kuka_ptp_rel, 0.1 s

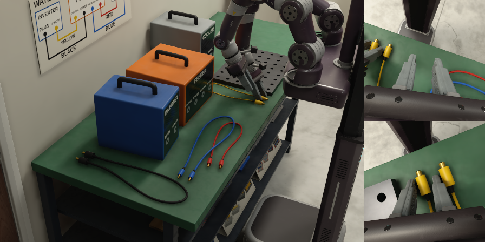R joints -22 59 12 105 31 36 3, 266 -35 898, -54 11 -84, 21 98 0, 31. L joints -9 23 37 101 12 53 7, 276 117 1024, -55 -8 -83, -14 99 0, 31. Torso joints 832. Base. Camera -233 1826 2019, 36 -75 -55, -90 -44 2

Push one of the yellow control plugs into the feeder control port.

R: GRIP(30.7)
